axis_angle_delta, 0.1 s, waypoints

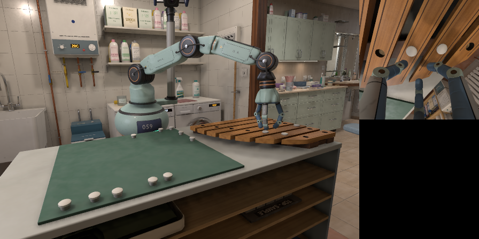R 621 338 82, 9 0 -100, 100 0 9, 44, tips 0 -36 150, 23 14 147, -23 13 147. Base. Camera 1199 -332 294, -88 42 -21, 43 90 -3

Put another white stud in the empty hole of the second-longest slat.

position: 3.3 -9.3 1.0; rotation: -0.16 -0.96 -0.24 0.1; gripper: 3.9; thumb: 0.0 0.8 -0.3; index: 0.0 0.0 0.0; middle: 0.0 0.0 0.0
base: 0.0 0.0 0.0
